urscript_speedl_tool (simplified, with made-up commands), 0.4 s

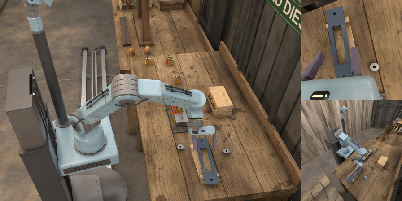R 196 1005 789, 5 74 -67, -100 0 -8, 72. Base. Camera 1084, 0 68 73, 100 0 0

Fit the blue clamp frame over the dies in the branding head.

speedl(in_tool([-0.003, -0.004, 0.025, -0.02, -0.01, 0.01]), a=5)
rq_move(1)
set_base([0.000, 0.000, 0.000])
